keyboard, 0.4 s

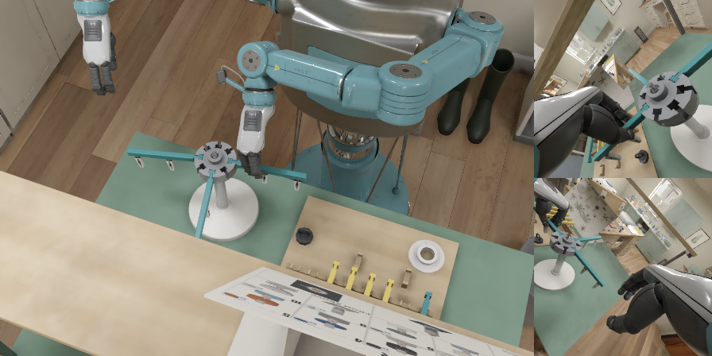R -345 1067 870, 0 100 0, -4 0 -100, 44, tips 15 17 124, 22 76 125, 4 76 125. L -54 1174 720, 8 99 -13, 17 12 98, 10, tips 13 -34 126, 22 -59 128, 2 -60 128. Base. Camera 1400, -2 86 51, 100 2 0

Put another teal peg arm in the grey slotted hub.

L> a9 s23 e16 z11 thumb 1 6 -1 index -1 -7 -1 middle 0 -5 -1
